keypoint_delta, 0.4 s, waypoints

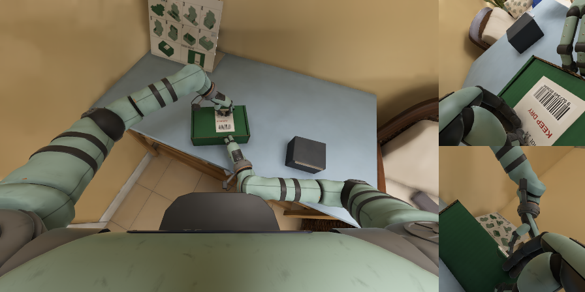R 33 532 258, -20 71 68, -22 -71 67, 18, tips 12 24 105, 18 54 105, 3 54 105. L 17 505 384, 0 100 0, -100 0 -4, 6, tips 14 -34 101, 17 -51 103, 3 -54 103. Base. Head 0 57. Camera 1339, 0 91 42, 100 0 0

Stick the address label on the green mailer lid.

R499500500502504497500498503t500500500i500499500m500501501 L501501479474499498526499499t499515504i500488503m500490504 B500500500
